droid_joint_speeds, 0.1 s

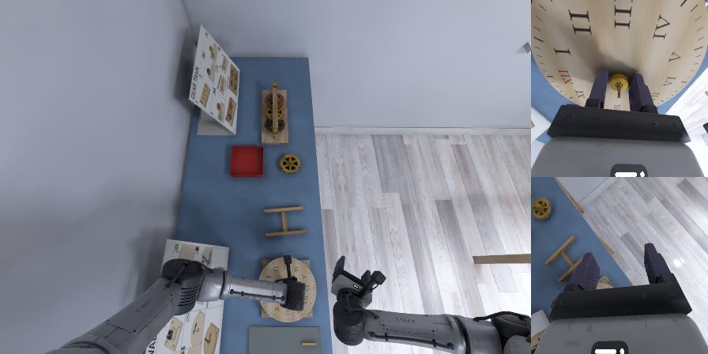R joints 6 51 -88 126 -36 -99 -61, 205 -266 233, 66 -38 -64, -50 -87 0, 71. L joints 22 1 -106 75 22 -70 -88, 136 -81 52, 1 0 -100, -13 -99 0, 35. Torso joints 701. Base. Head 0 69. Camera 216 0 984, 36 0 -93, 0 -100 0

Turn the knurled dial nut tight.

[0.00, 0.00, 0.00, 0.00, 0.00, 0.00, 0.00, 0.25, -0.43, 0.05, 0.64, -0.02, -0.39, -0.15, 1.54, 0.62, 0.000, 0.000, 0.000, 0.00, 0.00, 0.00]
